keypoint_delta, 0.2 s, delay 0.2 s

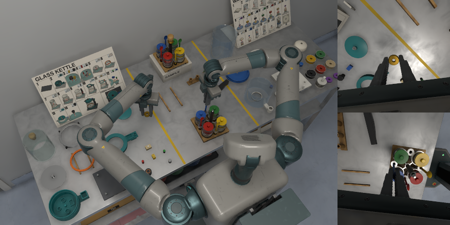R 187 1356 876, 0 100 0, 42 0 -91, 6. L -114 1408 840, 1 100 0, 99 -1 -15, 31. Base. Camera 2291, 0 86 51, 100 0 0

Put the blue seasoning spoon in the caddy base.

R500504499503500495498500505 L500500500491500501509500498 B500500500
